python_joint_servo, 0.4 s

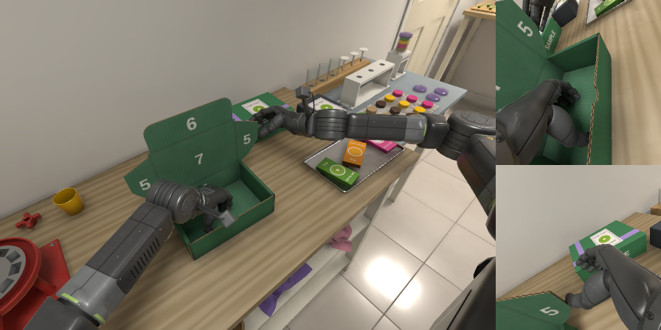R joints 81 57 -76 106 30 -45 132, 638 -207 136, 56 69 -47, 77 -63 -1, 58, tips 14 11 125, 21 84 126, 4 84 125, -12 84 122, -27 86 110. L joints 94 30 -93 92 89 -49 -2, 527 12 16, 1 0 -100, -45 89 0, 69, tips 15 -4 124, 21 -88 125, 5 -86 124, -13 -88 122, -27 -90 109. Torso joints 228. Base. Camera 167 179 585, 57 -43 -70, -63 -77 -4
right.servo_j([1.407, 1.002, -1.319, 1.856, 0.516, -0.779, 2.303])
right.gripper.move(0.058)
right.move_thumb(0.014, 0.011, 0.125)
right.move_index(0.021, 0.084, 0.126)
right.move_middle(0.004, 0.084, 0.125)
right.move_ring(-0.012, 0.084, 0.122)
right.move_little(-0.027, 0.086, 0.110)
left.servo_j([1.633, 0.524, -1.617, 1.603, 1.548, -0.857, -0.033])
left.gripper.move(0.069)
left.move_thumb(0.015, -0.004, 0.124)
left.move_index(0.021, -0.088, 0.125)
left.move_middle(0.005, -0.086, 0.124)
left.move_ring(-0.013, -0.088, 0.122)
left.move_little(-0.027, -0.090, 0.109)
torso.move(0.228)
base.move(0.000, 0.000, 0.000)

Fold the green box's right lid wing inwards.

right.servo_j([1.434, 1.025, -1.371, 1.944, 0.626, -0.648, 2.186])
right.gripper.move(0.044)
right.move_thumb(0.015, 0.018, 0.125)
right.move_index(0.021, 0.077, 0.126)
right.move_middle(0.004, 0.075, 0.125)
right.move_ring(-0.012, 0.076, 0.122)
right.move_little(-0.027, 0.079, 0.109)
left.servo_j([1.615, 0.518, -1.633, 1.592, 1.541, -0.857, -0.039])
left.gripper.move(0.066)
left.move_thumb(0.015, -0.006, 0.124)
left.move_middle(0.004, -0.088, 0.125)
left.move_ring(-0.013, -0.089, 0.122)
left.move_little(-0.028, -0.091, 0.109)
base.move(0.000, 0.000, -0.001)
